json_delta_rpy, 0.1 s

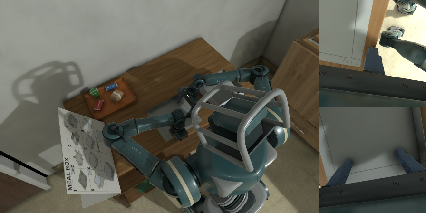R 442 -76 15, 0 43 -90, 100 0 0, 100. L 296 58 24, 0 2 -100, -100 -2 0, 0. Base. Camera -115 317 1075, 51 -22 -83, -50 -86 -8

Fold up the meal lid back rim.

{"left": {"position": {"x": 0.5, "y": -0.2, "z": -4.8}, "rotation": {"roll": 0.2, "pitch": -0.2, "yaw": 0.0}}, "base": {"forward": 0.1, "left": 0.3, "turn_left": 0.0}}
